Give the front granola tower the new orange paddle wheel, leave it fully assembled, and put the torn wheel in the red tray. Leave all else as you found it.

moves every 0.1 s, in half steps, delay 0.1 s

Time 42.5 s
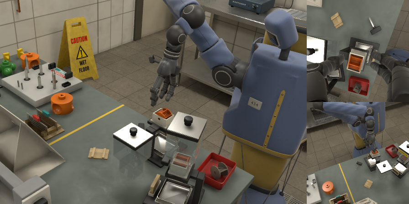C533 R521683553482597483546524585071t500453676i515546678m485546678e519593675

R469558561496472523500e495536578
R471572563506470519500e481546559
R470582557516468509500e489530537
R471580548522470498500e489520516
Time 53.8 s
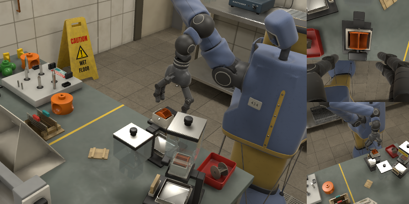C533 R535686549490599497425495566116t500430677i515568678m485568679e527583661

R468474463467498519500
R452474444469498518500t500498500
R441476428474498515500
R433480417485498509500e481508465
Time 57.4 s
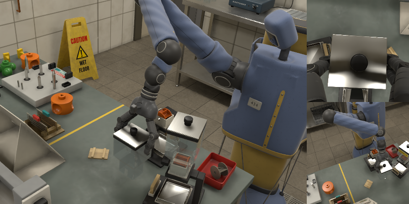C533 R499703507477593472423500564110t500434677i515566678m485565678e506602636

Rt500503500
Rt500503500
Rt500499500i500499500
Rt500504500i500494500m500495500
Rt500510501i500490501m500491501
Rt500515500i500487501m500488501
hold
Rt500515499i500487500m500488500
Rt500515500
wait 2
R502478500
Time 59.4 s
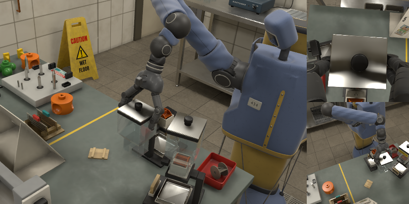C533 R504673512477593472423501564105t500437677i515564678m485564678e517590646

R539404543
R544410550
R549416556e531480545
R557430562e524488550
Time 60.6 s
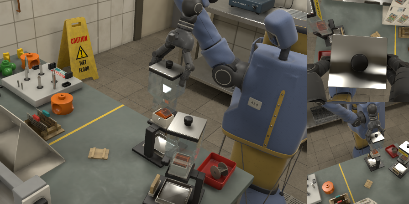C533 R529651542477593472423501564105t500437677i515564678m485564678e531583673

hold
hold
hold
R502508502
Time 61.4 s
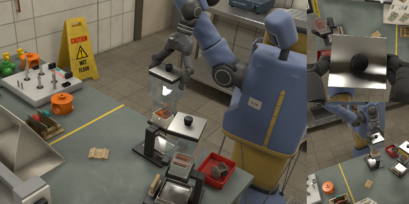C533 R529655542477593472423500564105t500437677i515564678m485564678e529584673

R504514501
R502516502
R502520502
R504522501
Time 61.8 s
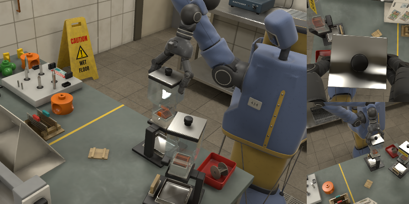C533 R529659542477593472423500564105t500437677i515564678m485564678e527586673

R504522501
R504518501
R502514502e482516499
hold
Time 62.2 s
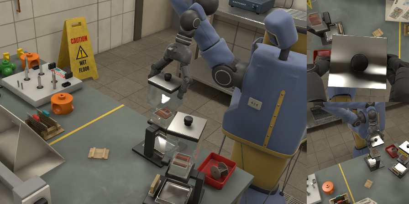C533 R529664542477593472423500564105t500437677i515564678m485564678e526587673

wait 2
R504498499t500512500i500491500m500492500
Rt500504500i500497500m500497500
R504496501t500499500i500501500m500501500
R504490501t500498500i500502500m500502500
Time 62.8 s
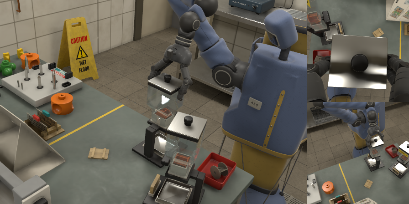C533 R529665542477593472423501564106t500436677i515565678m485565678e524588672

R507474507t500497500i500503500m500503500
R513454514t500496500i500504500m500504500
R518440521t500487500i500511500m500511500
R523432524t500481500i500518500m500518500e554470536
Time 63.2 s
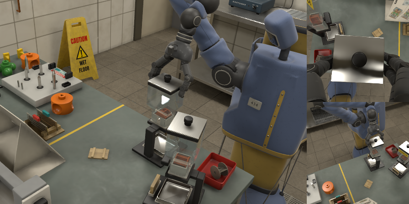C533 R530659544477593472423501564115t500432677i515569678m485569678e528585675

R533428534t500482501i500514501m500519500e564468547
R546430550i500512500m500513500e553480551
R555438563t500494500i500507500e537496556
R558448566t500496499m500501500e536500560
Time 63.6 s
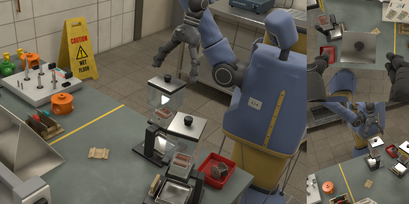C533 R538645552477593472423501564153t500412678i515588678m485590678e540580686

R552460557e548496556
R541470543e554490549
R523484522e536492530
hold
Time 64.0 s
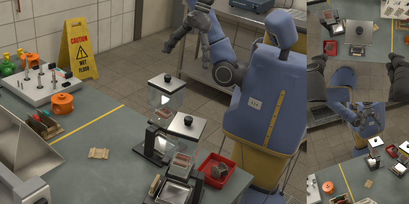C533 R547637563477593471423501564153t500408676i515591678m485590678e550579696

hold
R502498500
hold
hold
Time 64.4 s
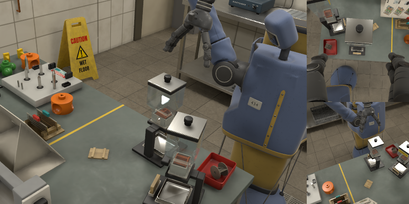C533 R547637564477593472423501564153t500408676i515591678m485590678e551578695

hold
hold
hold
hold
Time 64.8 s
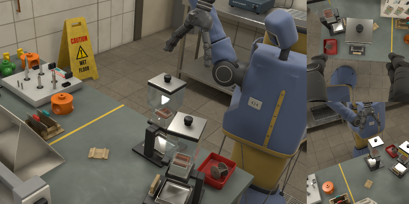C533 R547637564477593472423500564153t500408676i515591678m485590678e551578695

hold
hold
hold
hold
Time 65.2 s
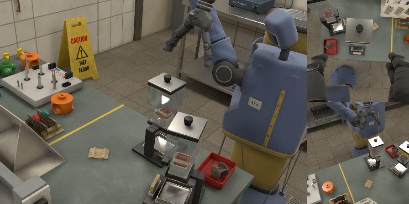C533 R547637564477593472423500564153t500408676i515591678m485590678e551578695

hold
hold
hold
hold
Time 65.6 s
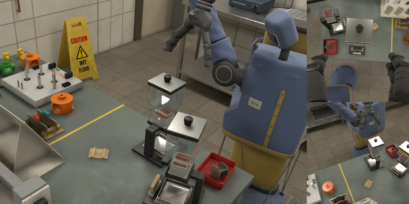C533 R547637564477593472423500564153t500408676i515591678m485590678e551578695

done
